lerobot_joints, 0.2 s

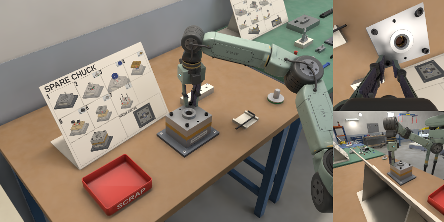R joints 41 116 -86 76 -65 100 59, 788 6 116, 0 0 -100, 36 93 0, 21. Torso joints 567. Base. Camera 81 730 880, 59 -51 -63, -66 -75 -1
{"j1.pos": 41.2, "j2.pos": 116.5, "j3.pos": -86.2, "j4.pos": 76.0, "j5.pos": -64.8, "j6.pos": 99.7, "j7.pos": 58.9, "grip.pos": 17, "t1.pos": 566.7, "forward.pos": 0.0, "left.pos": 0.0, "turn_left.pos": 0.0}

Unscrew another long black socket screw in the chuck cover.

{"j1.pos": 41.3, "j2.pos": 116.4, "j3.pos": -85.8, "j4.pos": 76.1, "j5.pos": -65.1, "j6.pos": 99.9, "j7.pos": 89.0, "grip.pos": 17, "t1.pos": 565.8, "forward.pos": 0.1, "left.pos": -0.1, "turn_left.pos": 0.0}
